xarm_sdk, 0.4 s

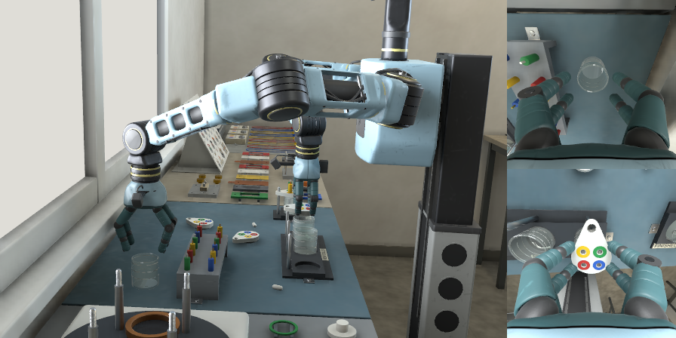R 245 -18 899, 0 -10 -99, 11 -99 10, 42, tips 19 -29 130, 19 29 131, -19 30 131, -19 -30 131. L 563 317 894, 0 0 -100, 100 8 0, 57, tips 19 37 131, 19 -36 131, -19 -36 131, -19 37 131. Base. Camera 227 1422 1313, 10 -97 -22, -99 -11 3
right.set_servo_cartesian([245.3, -18.1, 898.6, 174.0, 0.7, 6.4])
right.set_gripper_position(322)
right.move_thumb(18.7, -29.3, 130.1)
right.move_index(18.6, 29.2, 130.7)
right.move_middle(-18.6, 29.7, 130.7)
right.move_ring(-18.6, -30.0, 130.5)
left.set_servo_cartesian([562.6, 317.0, 894.3, -179.9, -0.1, 94.6])
left.set_gripper_position(431)
left.move_thumb(18.6, 36.5, 131.2)
left.move_index(18.6, -36.4, 131.5)
left.move_middle(-18.6, -36.4, 131.5)
left.move_ring(-18.6, 36.6, 131.3)
base.move(0.0, 0.0, 0.0)

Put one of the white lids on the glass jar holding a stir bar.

right.set_servo_cartesian([245.1, -17.1, 887.1, 174.0, 0.7, 4.4])
right.set_gripper_position(209)
right.move_thumb(18.5, -18.6, 127.8)
right.move_index(18.6, 11.6, 126.2)
right.move_middle(-18.6, 11.0, 126.0)
right.move_ring(-18.6, -12.0, 125.8)
left.set_servo_cartesian([562.6, 316.8, 894.4, -179.9, -0.1, 94.6])
left.set_gripper_position(437)
left.move_thumb(18.6, 37.1, 131.4)
left.move_index(18.6, -36.7, 131.5)
left.move_middle(-18.6, -36.7, 131.5)
left.move_ring(-18.6, 36.5, 131.4)
base.move(-0.2, 0.0, 0.0)
